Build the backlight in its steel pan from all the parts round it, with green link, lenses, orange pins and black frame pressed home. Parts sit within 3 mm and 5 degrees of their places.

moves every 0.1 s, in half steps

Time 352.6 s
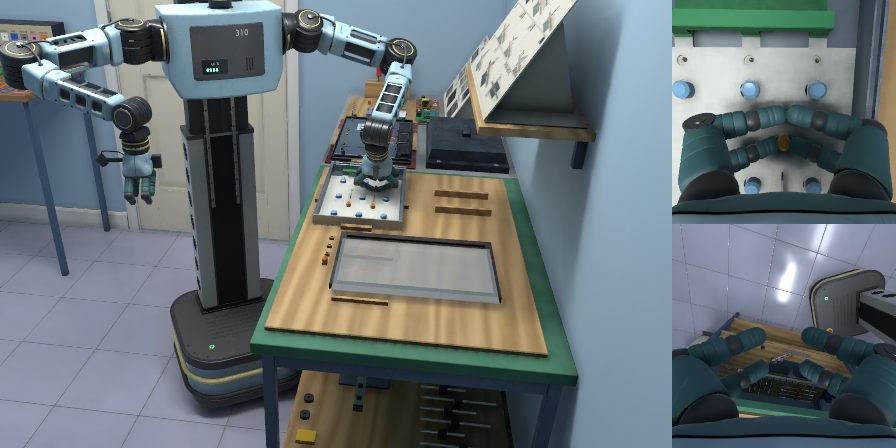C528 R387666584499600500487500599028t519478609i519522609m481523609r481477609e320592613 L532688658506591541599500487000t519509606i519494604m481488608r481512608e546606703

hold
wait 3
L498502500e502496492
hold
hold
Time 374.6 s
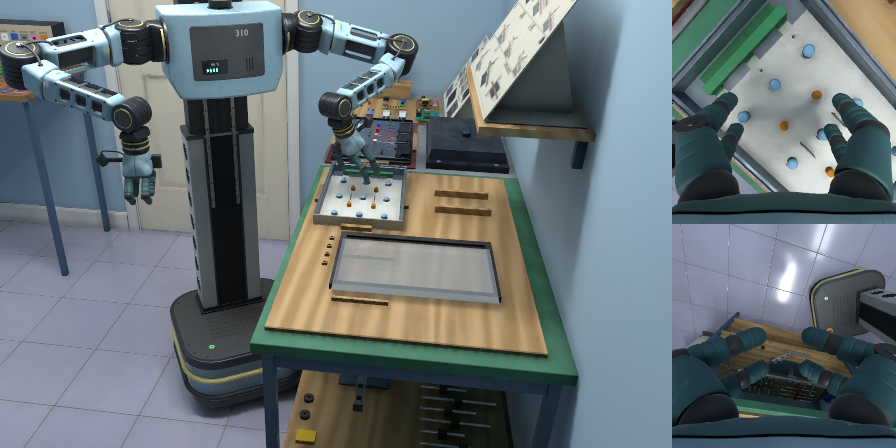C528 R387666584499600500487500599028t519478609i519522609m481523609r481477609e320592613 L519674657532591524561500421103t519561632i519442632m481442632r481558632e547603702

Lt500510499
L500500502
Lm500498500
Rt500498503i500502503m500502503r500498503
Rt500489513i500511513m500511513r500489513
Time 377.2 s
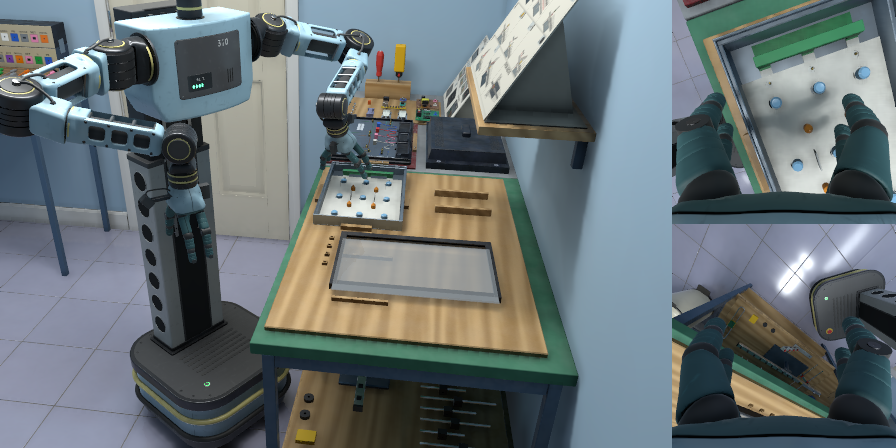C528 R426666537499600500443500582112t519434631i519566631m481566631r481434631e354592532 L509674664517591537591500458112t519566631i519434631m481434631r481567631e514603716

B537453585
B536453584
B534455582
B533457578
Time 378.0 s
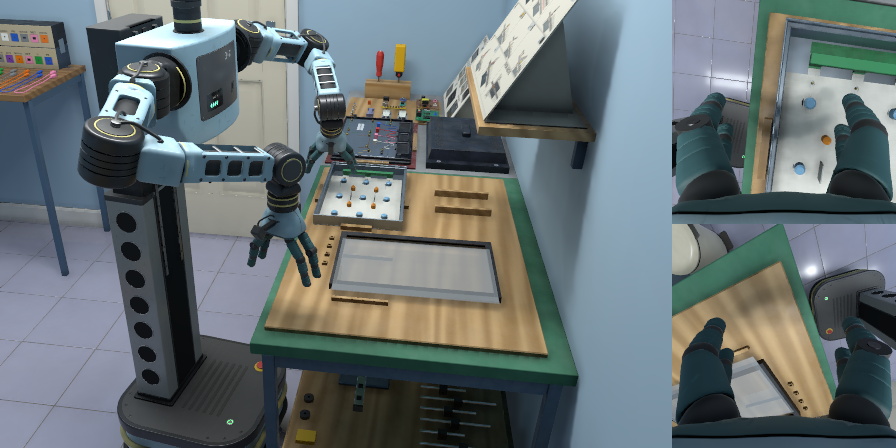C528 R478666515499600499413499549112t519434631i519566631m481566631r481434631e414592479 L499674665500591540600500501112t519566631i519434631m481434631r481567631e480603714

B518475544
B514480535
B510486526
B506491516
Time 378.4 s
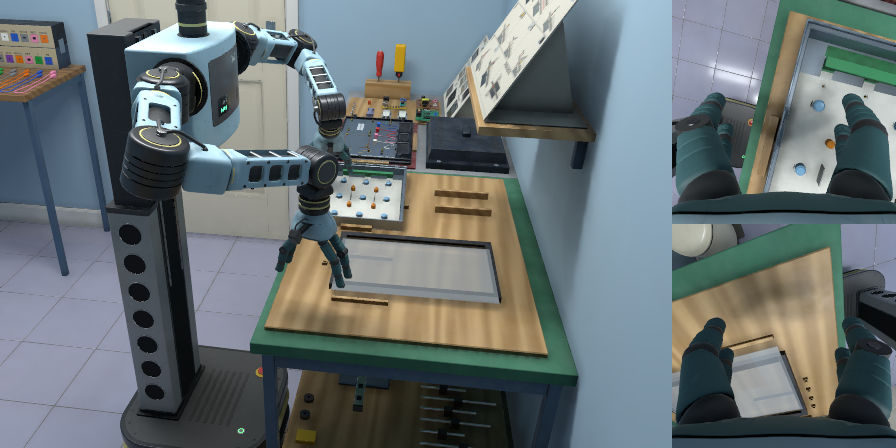C528 R492666513499600499408499540112t519434631i519566631m481566631r481434631e432592471 L496674664496591540599500511112t519566631i519434631m481434631r481567631e472603711

hold
hold
hold
hold
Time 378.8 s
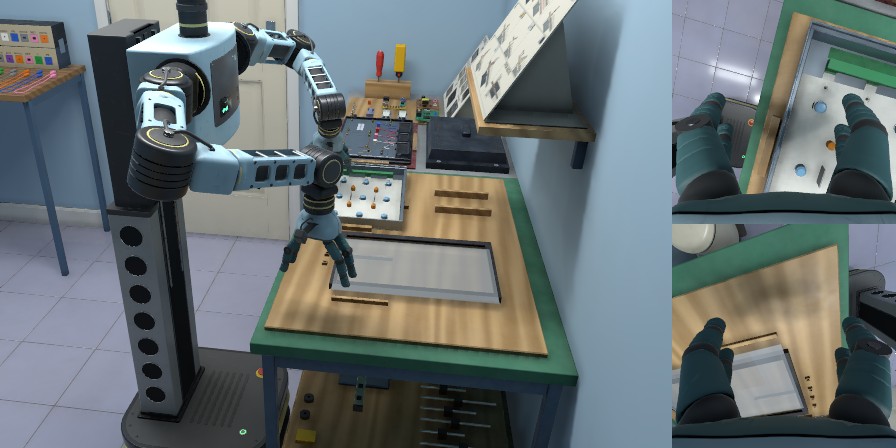C528 R493666513499600499408500539112t519434631i519566631m481566631r481434631e434592470 L496674665495591540599500512112t519566631i519434631m481434631r481567631e472603711

hold
hold
hold
hold
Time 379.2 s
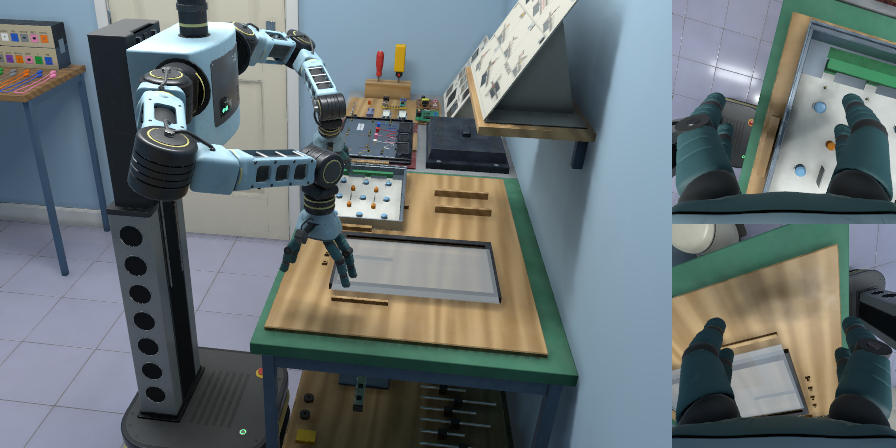C528 R493666513499600499408500539112t519434631i519566631m481566631r481434631e434592470 L496674665495591540599500512112t519566631i519434631m481434631r481567631e472603711

hold
R499500506504500501500
R498500518510500500500
R498500536520500502500
R498498557534500503500
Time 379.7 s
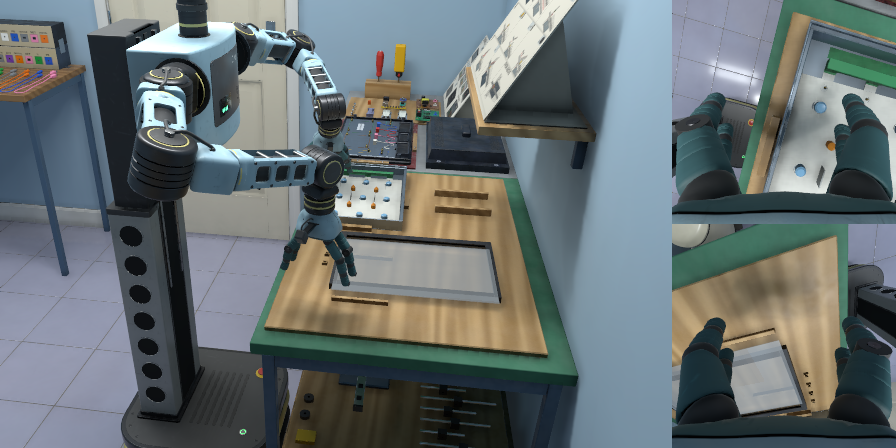C528 R493666516499600504408497539112t519434631i519566631m481566631r481434631e434592470 L496674665495591540599500512112t519566631i519434631m481434631r481567631e472603711

R499494578546502504500
R505486595559504503500
R514472612570510499500
R529454619580516497500
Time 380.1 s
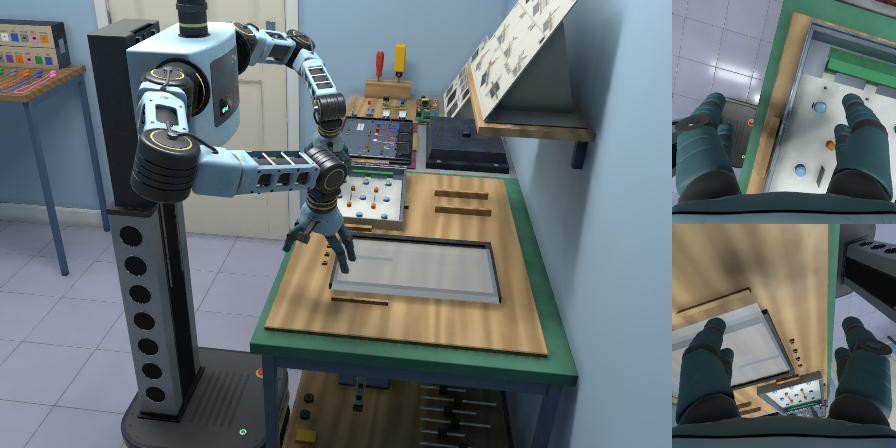C528 R494665531497594533409483538112t519434631i519566631m481566631r481434631e435593470 L496674665495591540599500512112t519566631i519434631m481434631r481567631e472603711

R547434621588526493500
R570414610592538490500e504506501
R595398591593552488500e504506501
R622388560591568487500e507512504
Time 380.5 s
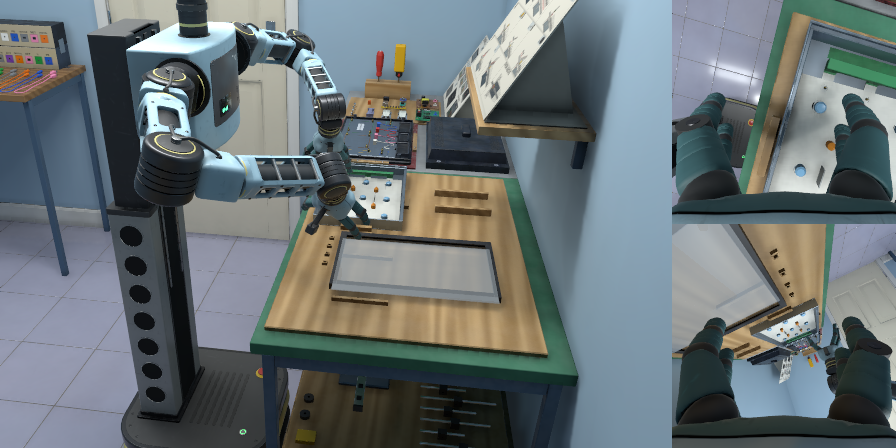C528 R504651551510566574415467541112t519434631i519566631m481566631r481434631e436595471 L496674665495591540599500512112t519566631i519434631m481434631r481567631e472603711

R645390520586584491500e503518503
R659406474579598497500e502518502
R662432425568610507500e500516502
R652472386556618523500e500516502
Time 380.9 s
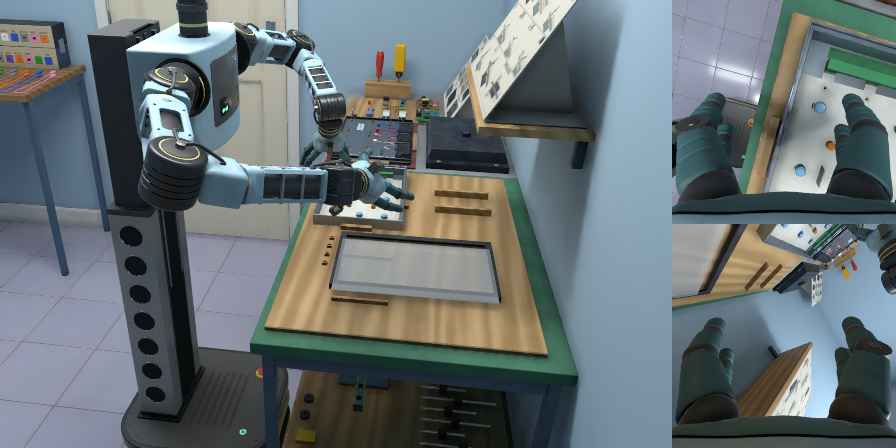C528 R530634551553528580441445559112t519434631i519566631m481566631r481434631e437597471 L496674665495591540599500512112t519566631i519434631m481434631r481567631e472603711

R631516355545620539500e500518502
R596558337536618557500e499524504
R554588332533612571500e497522503
R511610341534602585500e497520503
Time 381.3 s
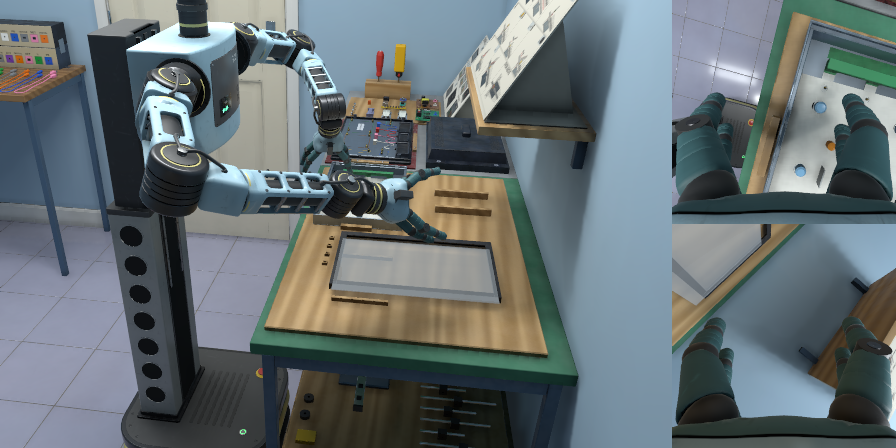C528 R550640525586534539503422562112t519434631i519566631m481566631r481434631e437600471 L496674665495591540599500512112t519566631i519434631m481434631r481567631e472603711

R470616360536592594500e496512501
R437604388541580599500e496510501
R413584421546568598500e498508502
R399560455549556593500e496508501
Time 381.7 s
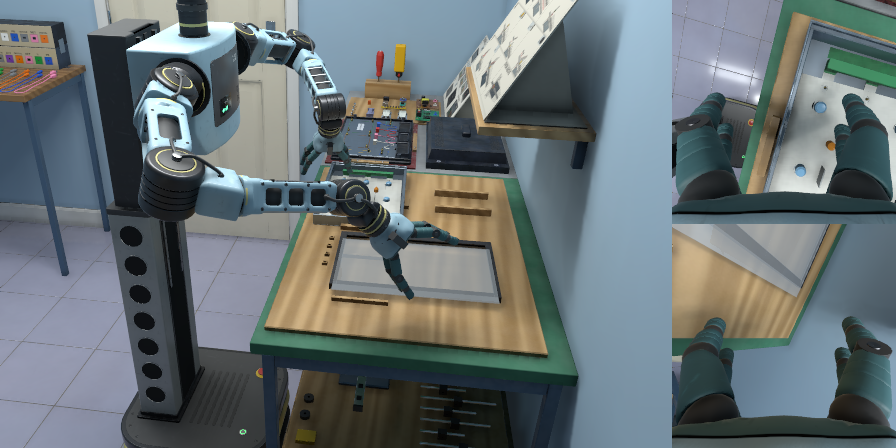C528 R543659504568573512568432527112t519434631i519566631m481566631r481434631e436602471 L496674665495591540599500512112t519566631i519434631m481434631r481567631e472603711

R395534485552544587500
R397508510552532579500
R406488524552522569500
R417472533548514560500e498502500
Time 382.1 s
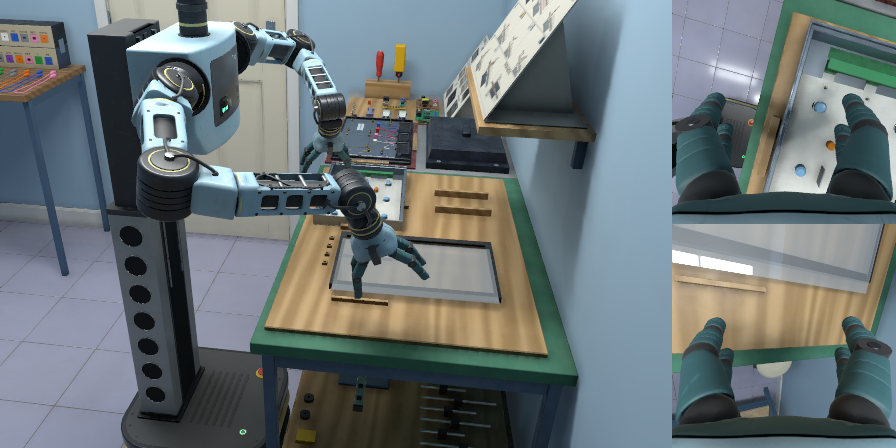C528 R526663503532591526595468494112t519434631i519566631m481566631r481434631e434601471 L496674665495591540599500512112t519566631i519434631m481434631r481567631e472603711

R429464531542506548500e502504500
R442462530536502539500e502504500
R456466523528500529500e504502501
R470474516520500519500e504502501
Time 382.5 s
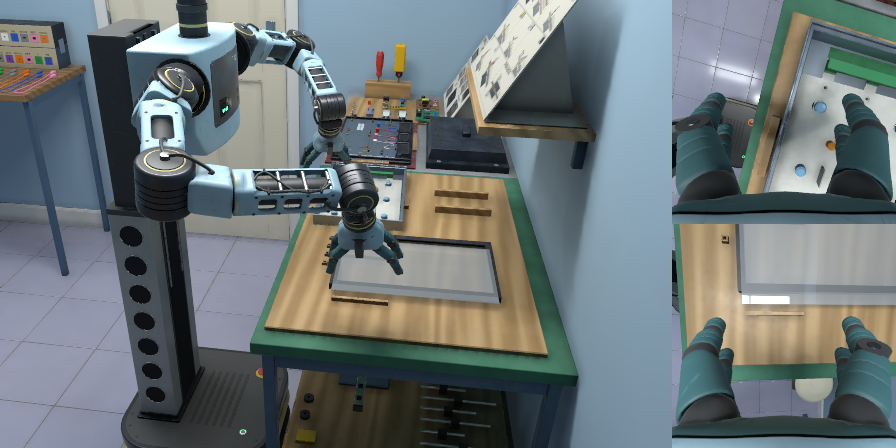C528 R515657509511589545599494487112t519434631i519566631m481566631r481434631e434601471 L496674665495591540599500512112t519566631i519434631m481434631r481567631e472603711

R482486508512500511500e500506502
R491494504e500506502
Re504502501
R498498502
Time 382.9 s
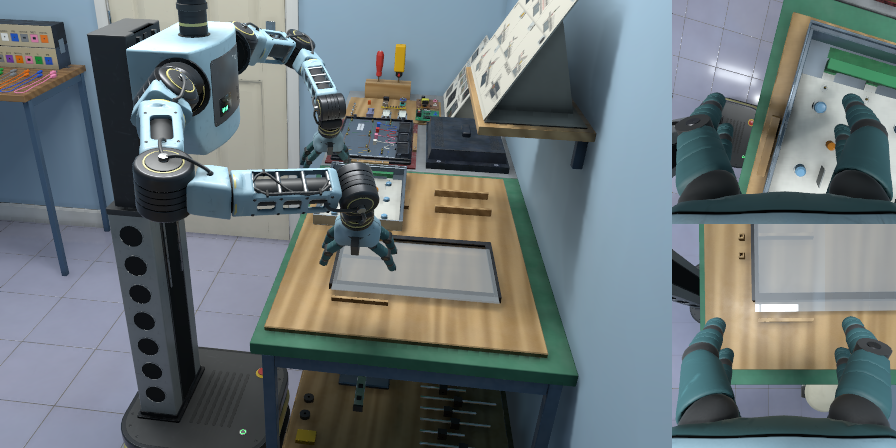C528 R513656510507587549599500487112t519434631i519566631m481566631r481434631e433602471 L496674665495591540599500512112t519566631i519434631m481434631r481567631e472603711

hold
hold
R525514508t500507500i500493500m500494500r500507500 L507492485494514507500
R554530516t500511500i500490500r500511500 L517486469489532514500
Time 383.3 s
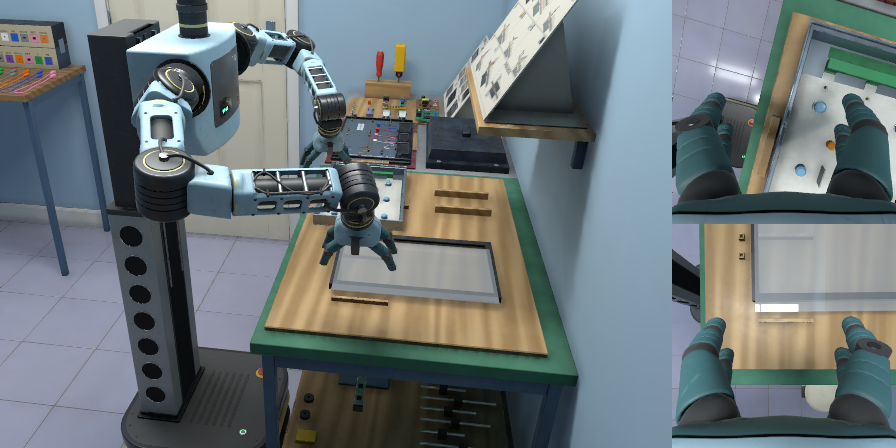C528 R513656510507587549599500487112t519435632i519565631m481565631r481435631e434602471 L496674664495592540599501511112t519566631i519434631m481434631r481567631e472603711

R588548528i500495500r500505500 L532486448481554520500
R610558533t500503499i500496500m500495500r500504500 L541492435476568523500
R621564537i500499500m500497500r500501500 L545496426474578525500
R621564537t500507501i500486502m500486503r500514502 L546498424472582524500
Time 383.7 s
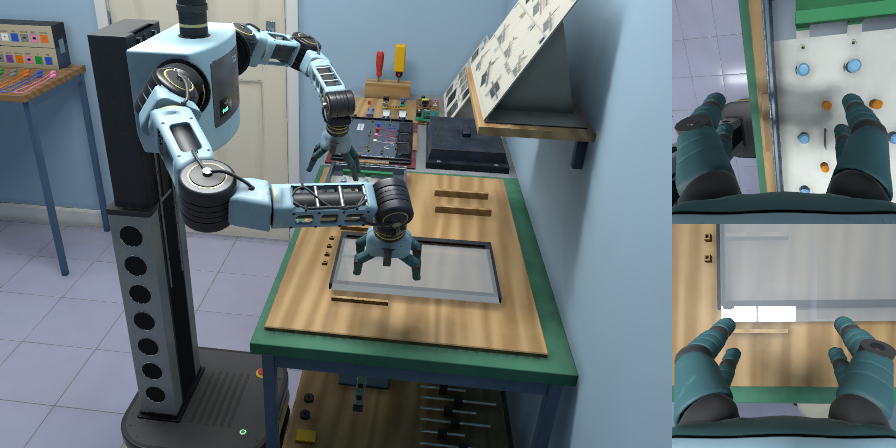C528 R530665514506586550599501487098t519443631i519558631m481558631r481442631e451611480 L503672654495595530596513475112t519566631i519434631m481434631r481567631e477604707

R609558535t500501500i500498500m500497500r500502500 L546498422470584522500
R590548530t500510501i500486502m500486502r500514502 L546498422471586520500
R557532521t500497500i500504499m500503499r500496499 L546498420470586516500
Rm500504499 L546496420471586512500e538500457
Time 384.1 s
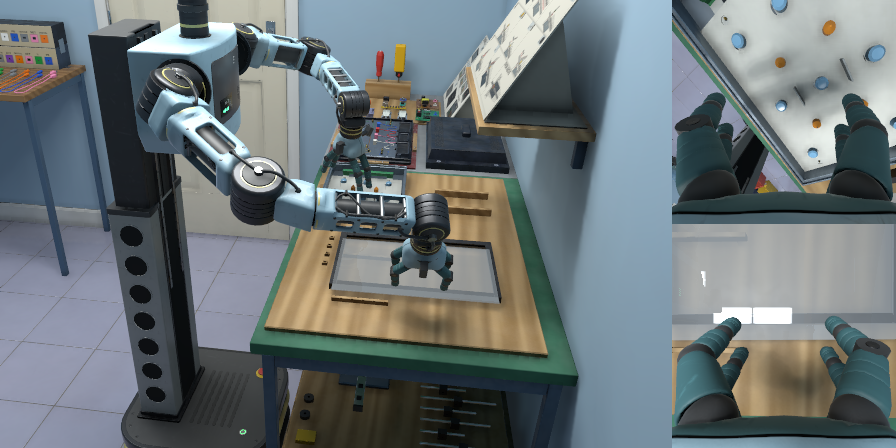C528 R546674520505586550599501487082t519450632i519548633m481549633r481451633e467614494 L511672640494598517570516430112t519566631i519434631m481434631r481567631e484605700

R508504502498500498500t500495499i500507498 L546498420470588508500
Rt500498499 L545498420470588506500
L546498420469588503500
L546498420469588499500
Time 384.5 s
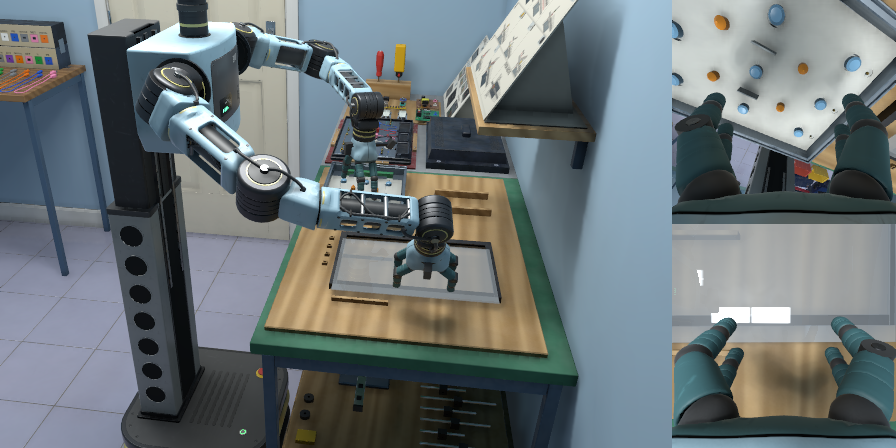C528 R548674520506586550599500488094t519445631i519555631m481555631r481445632e468614496 L519672626494600503526504403112t519566631i519434631m481434631r481567631e490606694

L548500421470588497500
L548500421469588493500
L548500423470586489500
L546498422468586487500
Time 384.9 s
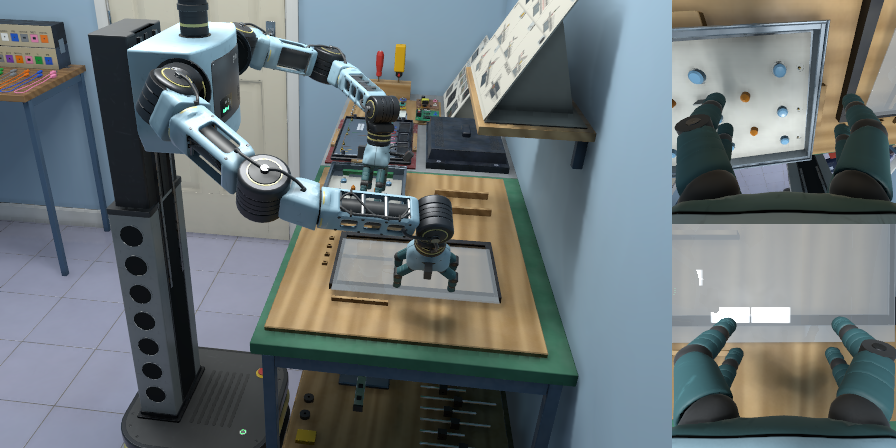C528 R548675520506587550599500487094t519445631i519555631m481555631r481445631e468614496 L528672613493599488475487404112t519566631i519434631m481434631r481567631e494607686

L546498422469586483500
L546500420469586481500
L548500421468586477500
L548500421469584475500
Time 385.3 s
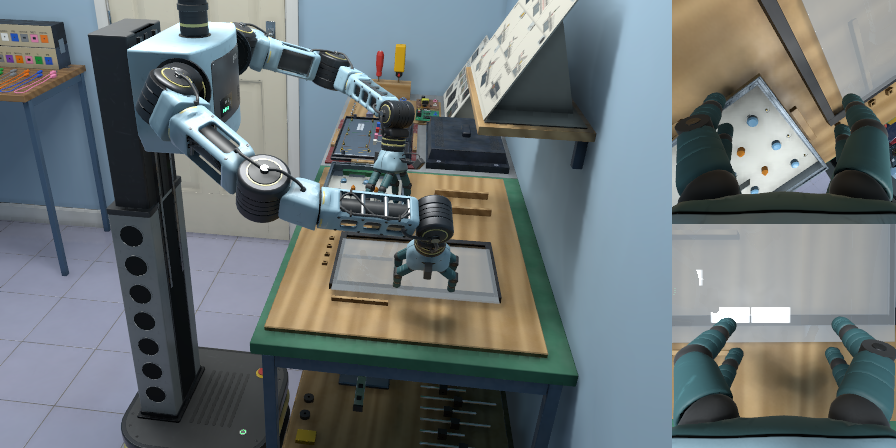C528 R548675520506587550599500487094t519445631i519555631m481555631r481445631e468614495 L536672599493596474430477432112t519566631i519434631m481434631r481567631e498609677

L546500422470582471500
L546500422470582469500
L546500422469580466500
L545502426469576464500
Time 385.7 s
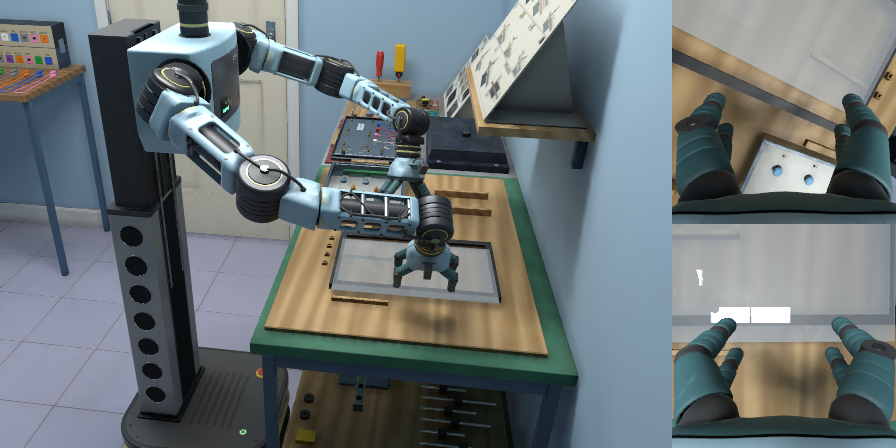C528 R548675520506587550599500487094t519445631i519555631m481555631r481445631e468614495 L544672585493592461404483477112t519566631i519434631m481434631r481567631e500611666

L539512435472566467500
L530518449480552471500
L517518469488532481500
hold
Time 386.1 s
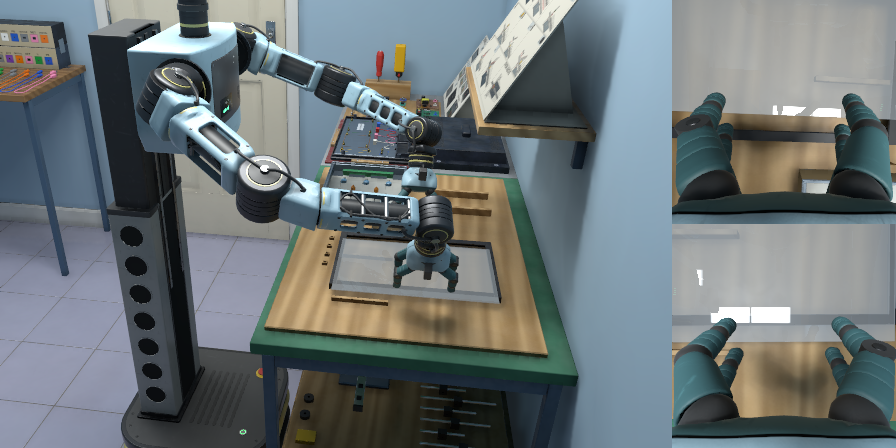C528 R548675520506586550599500487094t519445631i519555631m481555631r481445631e468614495 L550674575493587451401498511112t519566631i519434631m481434631r481567631e500614656

hold
hold
hold
hold
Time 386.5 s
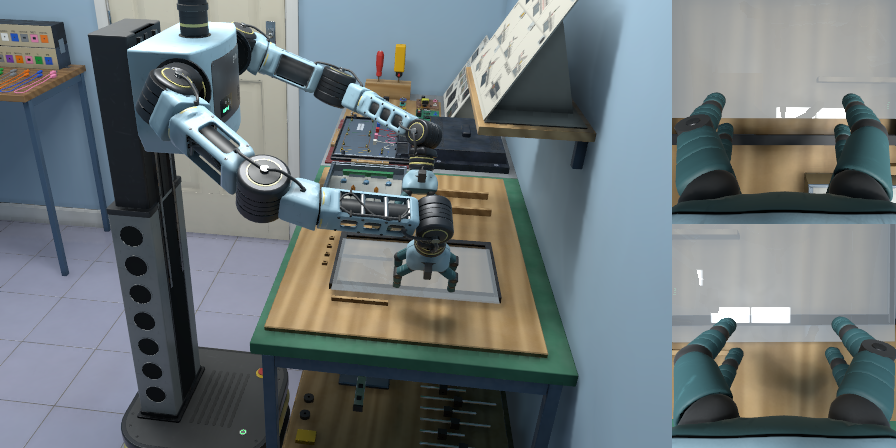C528 R548675520506586550599500487094t519445631i519555631m481555631r481445631e468614495 L551675575493587451401500513112t519566631i519434631m481434631r481567631e500614655

hold
R497498505 L499498504
hold
hold
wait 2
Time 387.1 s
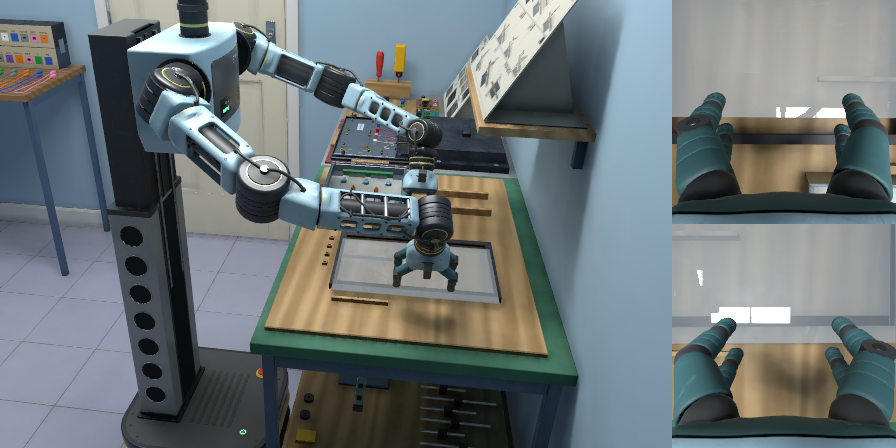C528 R548675520506586550599500487094t519445631i519555631m481555631r481445631e468614495 L551674575494587451401500513112t519566631i519434631m481434631r481567631e500614655

R496512501 L496512501498500500500
R494526501 L496528501
R494534501 L496538501
R496534501 L496536501
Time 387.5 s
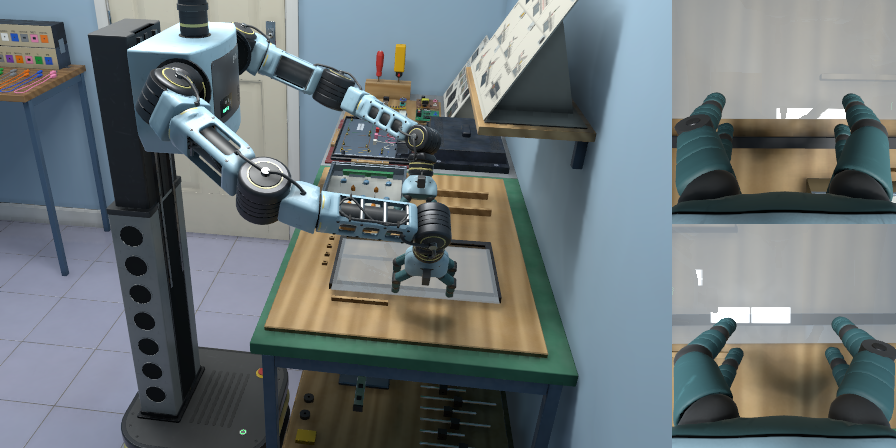C528 R547679520506586550599500487094t519445631i519555631m481555631r481445631e468615496 L551679575493587450401500513112t519566631i519434631m481434631r481567631e499616654

R497530503 L496530501
R497524505 L496524499
R497518505 L496520499
R497514505 L497516497
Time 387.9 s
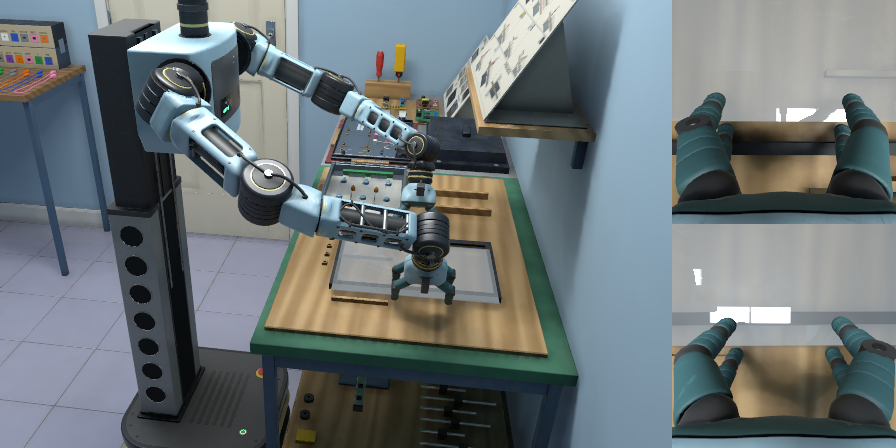C528 R547683520506586550599500488094t519445631i519555631m481555631r481445631e469617498 L550683574493586450401500513112t519566631i519434631m481434631r481567631e499617652

R498508508 L497508497
R498504510 L497502495
R498500510 L495498493
R497498512 L495498493
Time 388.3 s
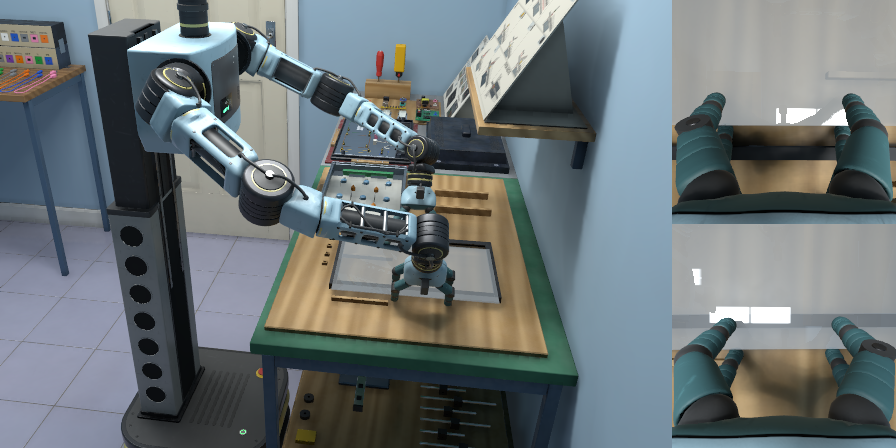C528 R547684521506587550599500487094t519445631i519555631m481555631r481445631e469618499 L550684573494587450401500513112t519566631i519434631m481434631r481567631e498618651

hold
R498494508 L497496497r500499500
R498490508 L497490497
R498484508r500499499 L497484497m500501500
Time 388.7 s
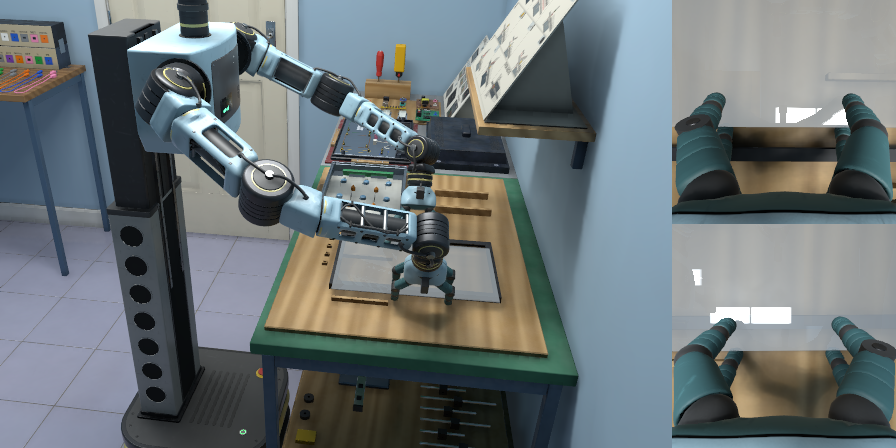C528 R547684522506587549599500487094t519445631i519555631m481556631r481445631e469618499 L550684573494587451401500513112t519566631i519434631m481433631r481567631e498618650

R498476508 L496474499
R497466505 L496466499
R497456505 L496456499
R497450505 L497452497r500498500
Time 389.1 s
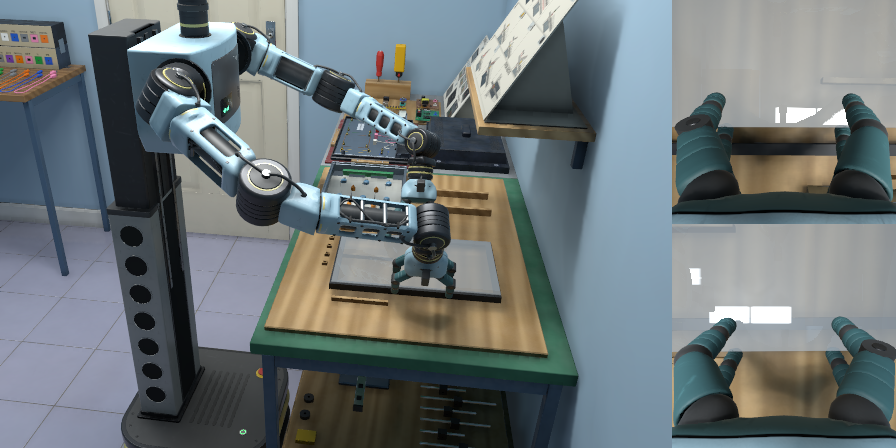C528 R547679522506587549599500487094t519445631i519555631m481556631r481444631e468616497 L550679573494587451401500513112t519566631i519434631m481434631r481567631e499616652

R499450506m500500499 L496450499
R499456506 L496456499
R499470506 L496468499r500498501
Rr500500501e506488499 Lm500501500
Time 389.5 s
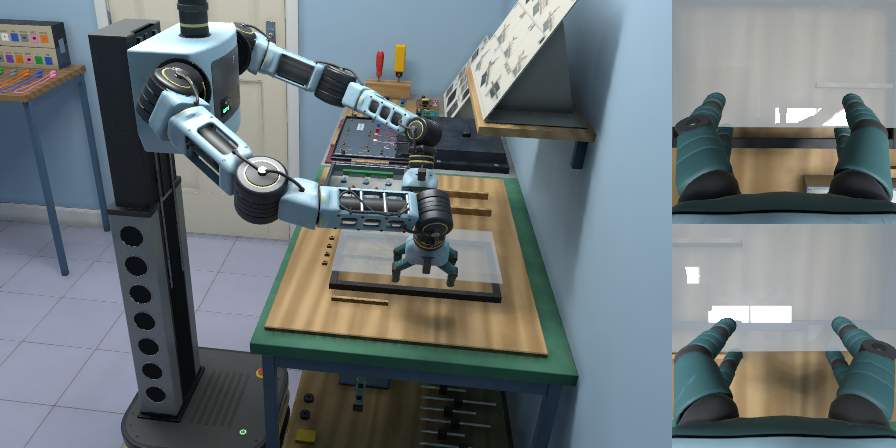C528 R547672522506587549599500487094t519445631i519555631m481556630r481444630e467614495 L550672573494587451401500513112t519566631i519434631m481434631r481566631e500613655

hold
R499494506m500500501
hold
R497496505
hold
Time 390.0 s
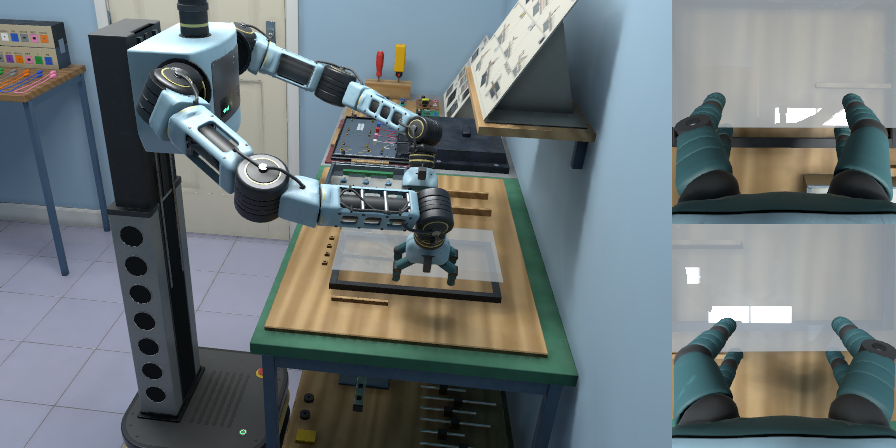C528 R547672522506587550599500488094t519445631i519555631m481556631r481444631e468613494 L550672573494587451401500513112t519566631i519434631m481434631r481566631e500613655

B500500502
Lm500501501 B500501505
B500501509
Rm500499500 Lr500499501 B500502511
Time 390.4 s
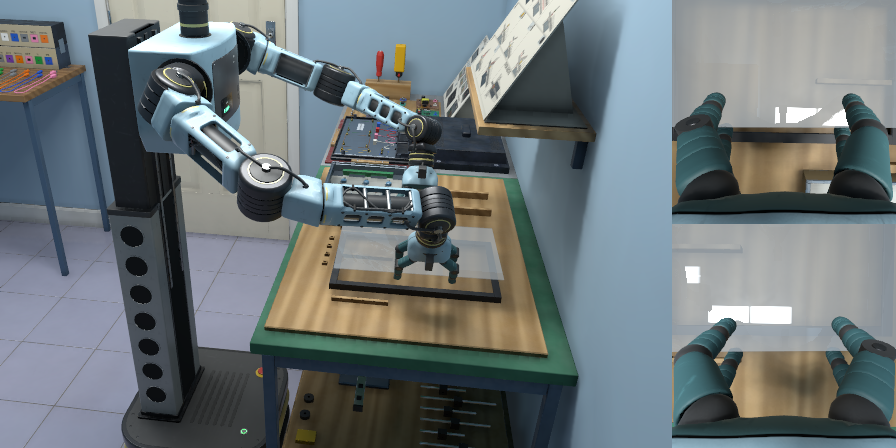C528 R549672524505587550599500489094t519445631i519555631m481556631r481444631e469613495 L551672576494587450401500511112t519566631i519434631m481433631r481566631e500613656

B500502513
Lm500502501 B499502514
Rr500501500 Lr500498501 B499502516
B499502517
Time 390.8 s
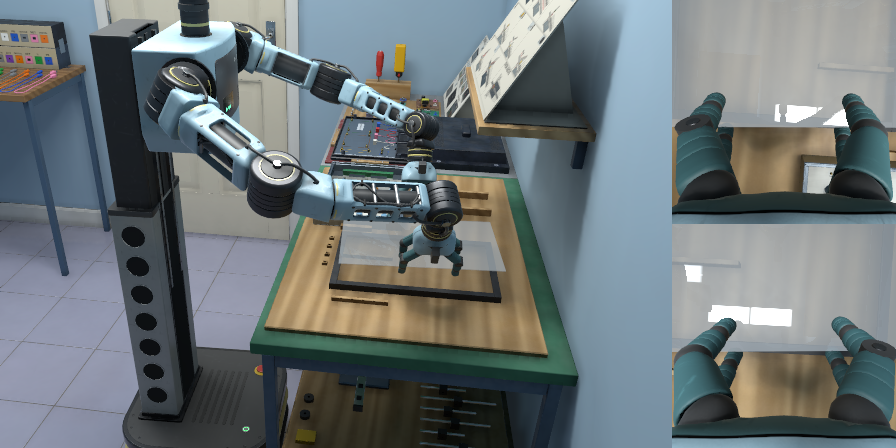C528 R552672531503587550600500493094t519445631i519555631m481555631r481444631e473613498 L551672582497587450400500507112t519566631i519434631m481434631r481566631e497613661

B500502518
B500502518
B500502517
B500502516
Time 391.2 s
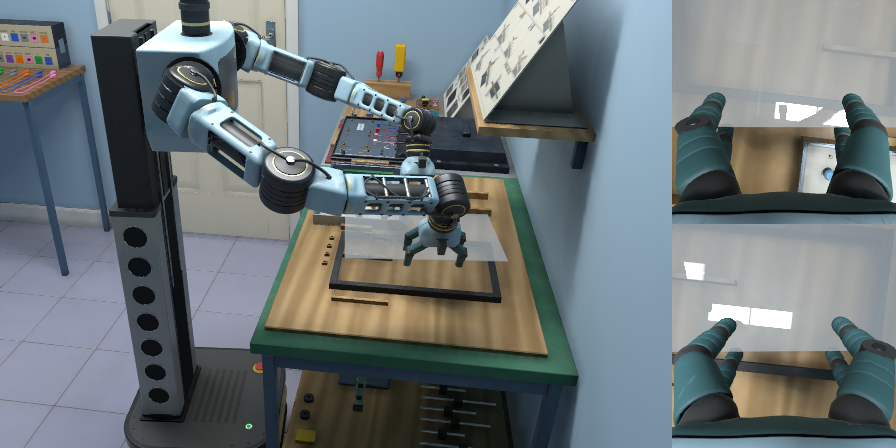C528 R555672539501587550600500498094t519445631i519555631m481555631r481445631e478613503 L552672590499587450400500502112t519566631i519434631m481434631r481566631e494613666

B500502515
Rr500500499 Lm500501500 B499502513
B499502510
B500501508
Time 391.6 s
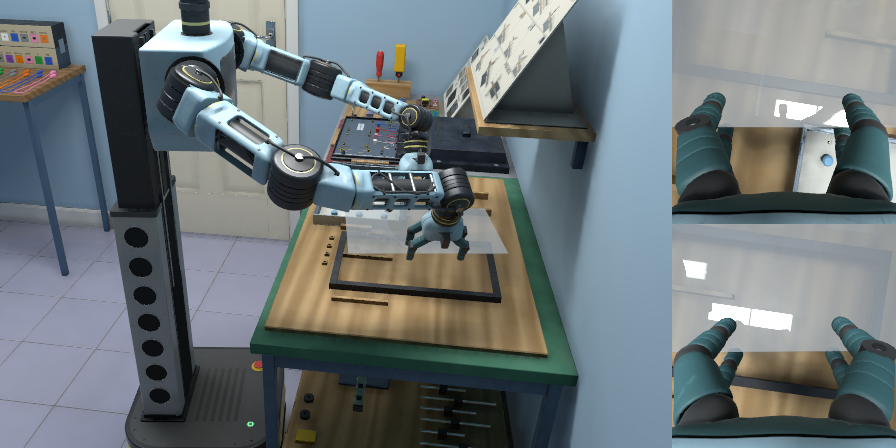C528 R557672545499587550600500502094t519445631i519555631m481555631r481445630e481613506 L552672596501587450400500498112t519566631i519434631m481434631r481566631e491613670

B500501506
hold
Rr500500501 B500500502
B500500503
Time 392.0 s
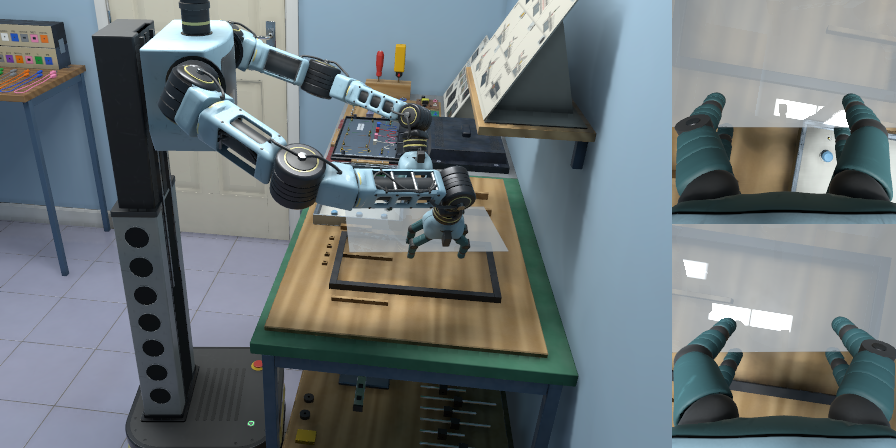C528 R557672547499587550600500503094t519445631i519555631m481555631r481444631e482613507 L552672598501587450400500497112t519566631i519434631m481434631r481566631e490613671

B500500506
B500501508
B500502511
B500502513
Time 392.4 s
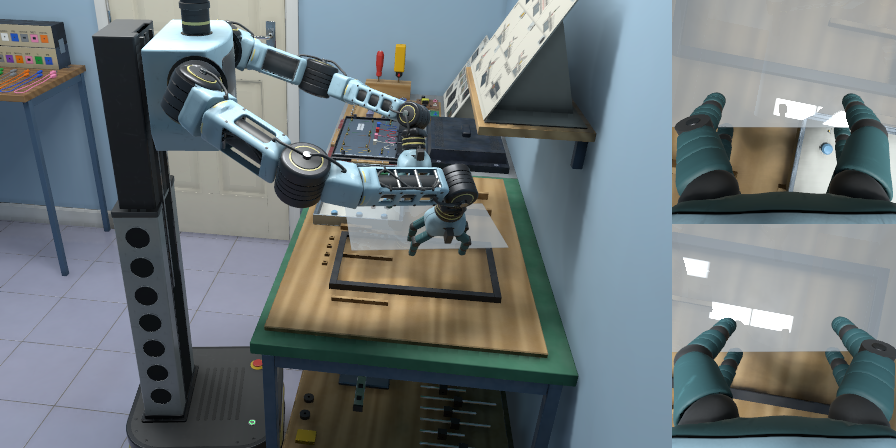C528 R559672551497587550600500506094t519445631i519555631m481555631r481444631e485613509 L552672602503587450400500495112t519566631i519434631m481434631r481566631e489613673

Lr500498500 B500502515
B500502517
B499502518
Rm500501500 B499502518
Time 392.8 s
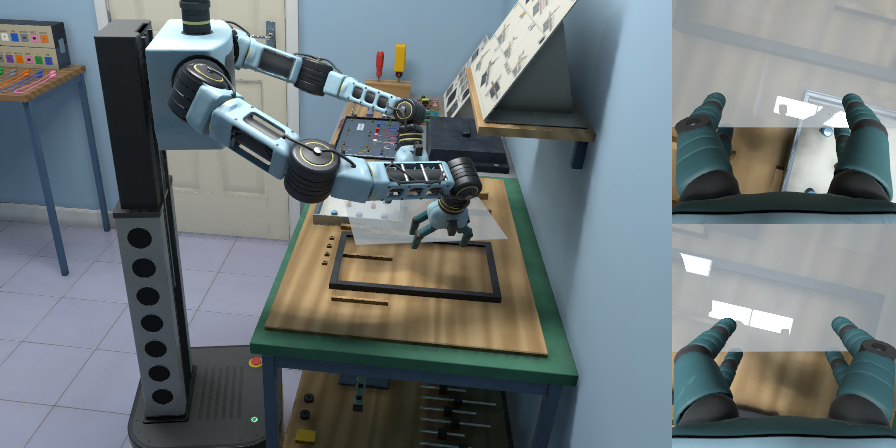C528 R561672559495587550599500510094t519445631i519555631m481555631r481444631e489613513 L552672610505587450401500490112t519566631i519434631m481434631r481566631e485613677

B499502517
B500502516
B500502515
Rm500499500 B500502514
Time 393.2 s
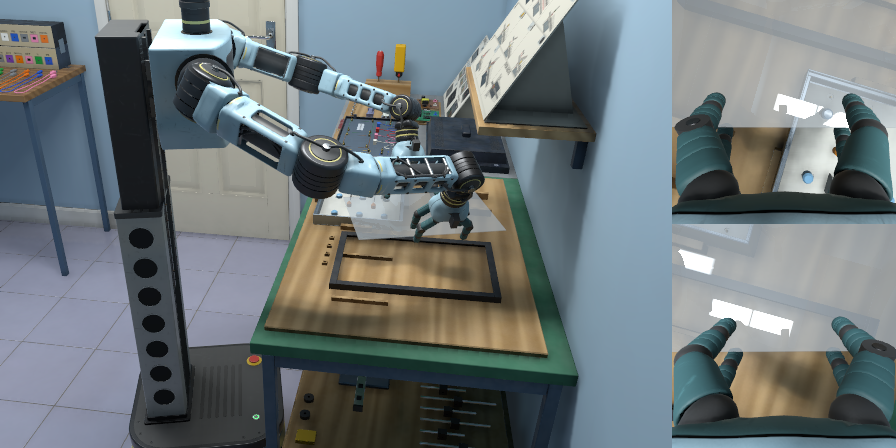C528 R562672567493587549599500515094t519445631i519555631m481556631r481444631e493613518 L551672617507587451401500485112t519566631i519434631m481434631r481566631e481613682

B500502512
Lm500502501r500499501 B500501509
B500501506
B500501504
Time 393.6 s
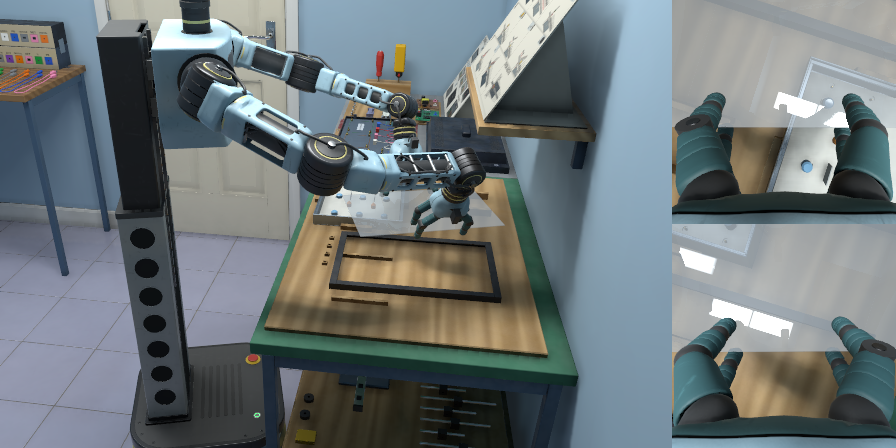C528 R563672571491587549598500517094t519445631i519555631m481555631r481444631e495613521 L551672621509587451401500483112t519566631i519434631m481434631r481566631e479613684

hold
B500500502
B500500505
B499501508
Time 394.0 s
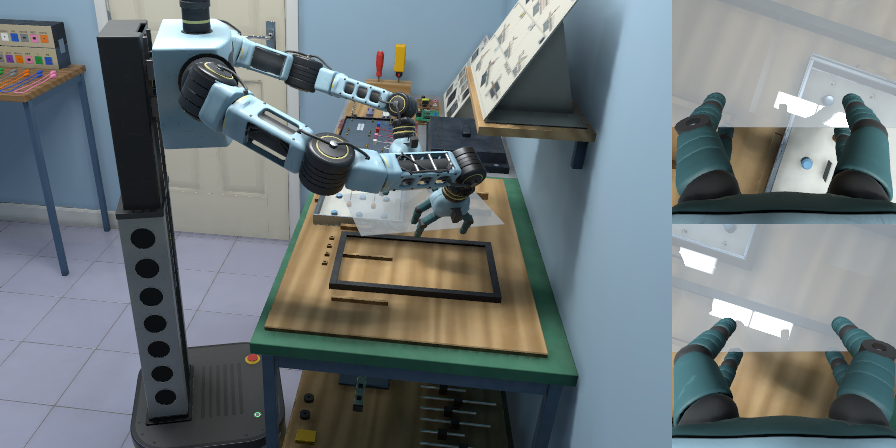C528 R563672573491587549598500518094t519445631i519555631m481555631r481444631e495613522 L550672622509587451402500482112t519566631i519434631m481434631r481566631e478613685

Lr500498501 B499501511
B500502513
B500502515
Lm500501501 B500502516
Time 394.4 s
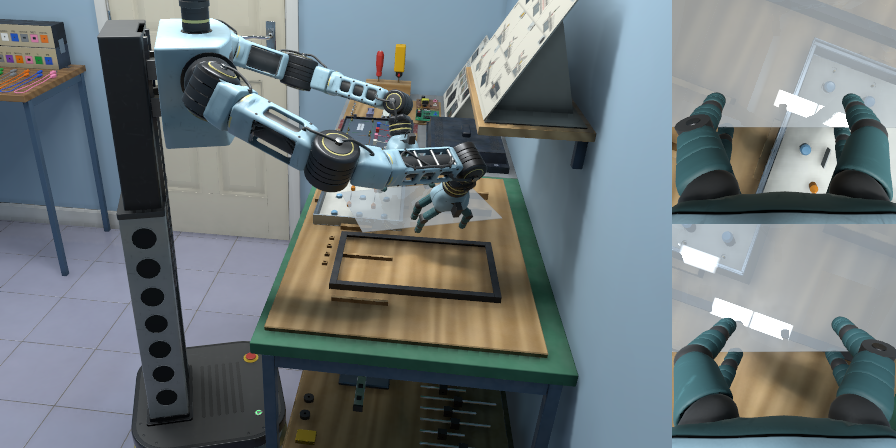C528 R564672580489587549598500522094t519445631i519555631m481555631r481444631e498613526 L549672629511587451402500478112t519566631i519434631m481434631r481566631e475613688

B499502517
Rm500500501 B500502517
Lm500501500 B500502517
B500502517
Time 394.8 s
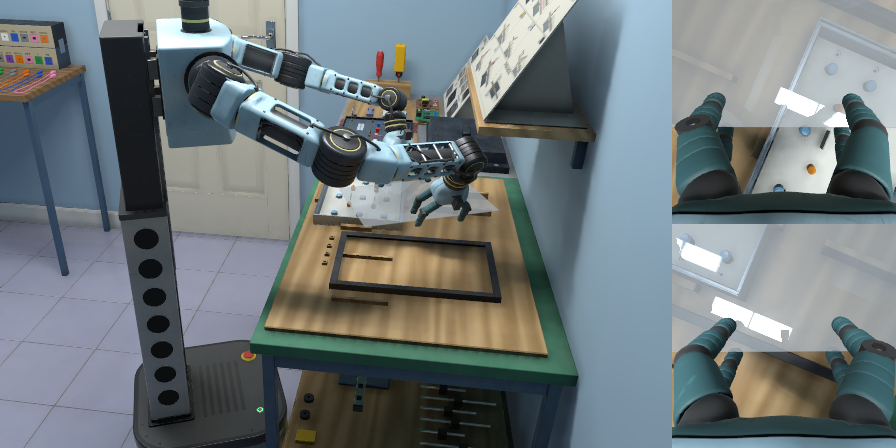C528 R565672588487587548596500527094t519445631i519555631m481556632r481444631e502613531 L548672636513587452404500473112t519566631i519434631m481434631r481566631e470613692

Rr500501500 B499503516
Lr500498500 B499502514
B500502512
Rm500500499 B500501510
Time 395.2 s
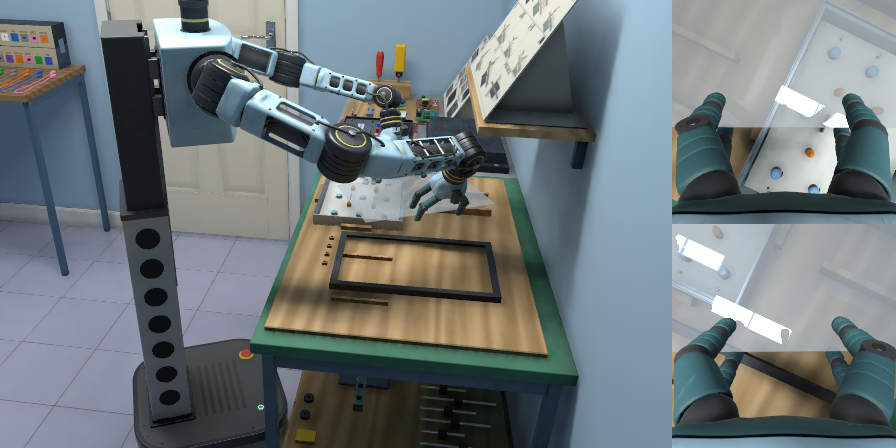C528 R565672595485587548595500531094t519445631i519555631m481556632r481445631e504613536 L546672643515587452405500469112t519566631i519434631m481434631r481565631e466613695

B500501508
hold
Rm500499500 B500500502
Rr500499500 Lm500502500r500499500 B500500502
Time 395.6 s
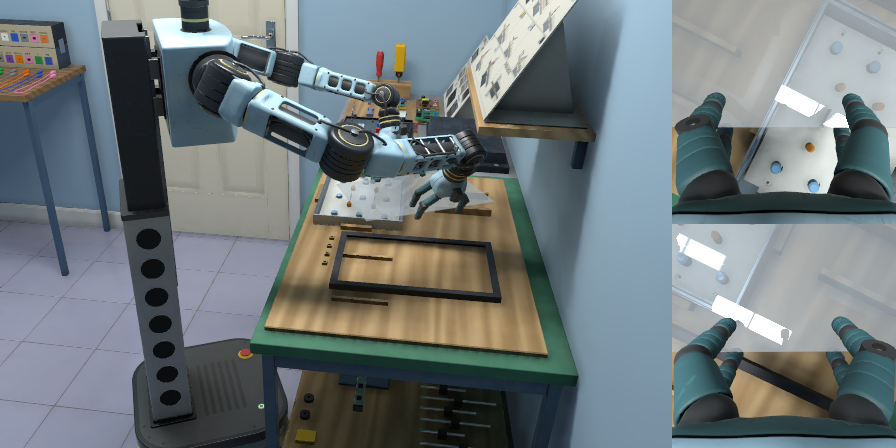C528 R565672597484587547595500532094t519445631i519555631m481556631r481445631e505613537 L545672644516587453405500468112t519566631i519434631m481434631r481565631e465613696

B500501504
Lm500502501r500500501 B500501507
B500501510
B500501512
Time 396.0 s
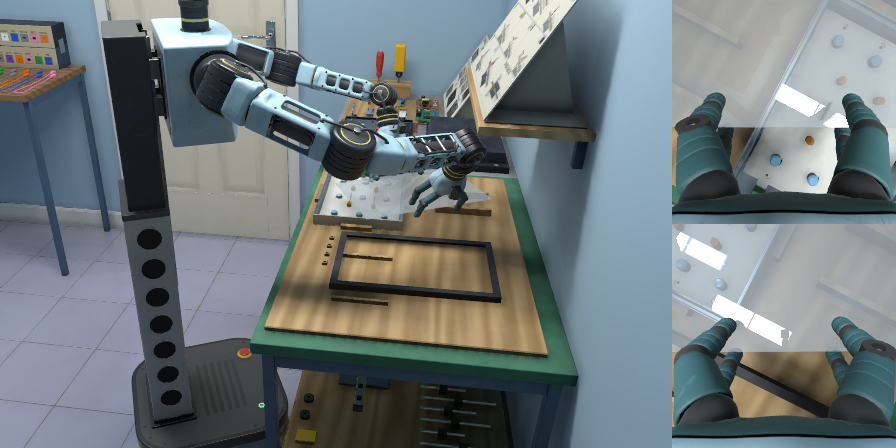C528 R565672601483587547594500534094t519445631i519555631m481556631r481444631e506613539 L544672648517587453406500466112t519566631i519434631m481434631r481567631e463613697

B499502514
B499502516
B500503517
B500503517
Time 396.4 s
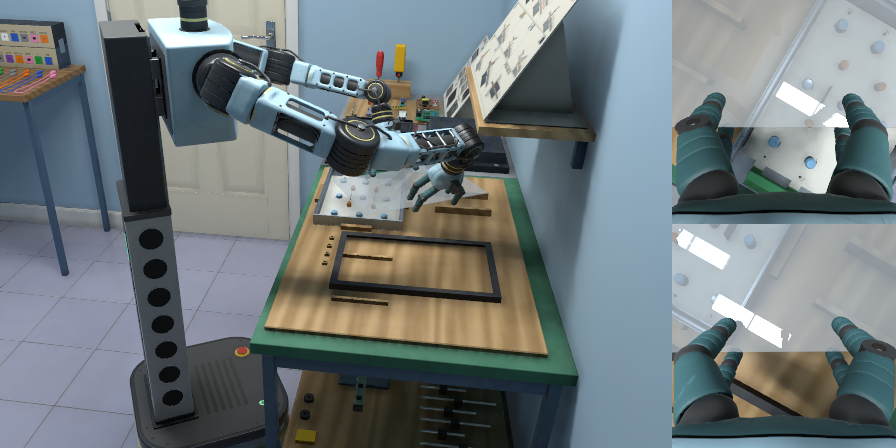C528 R564672609481587546592500538094t519445631i519555631m481556631r481444631e509613544 L542672654519587454408500462112t519566631i519434631m481434631r481567631e459613701

Lr500498500 B500502517
B499502517
Lm500501500 B500502516
B500502515
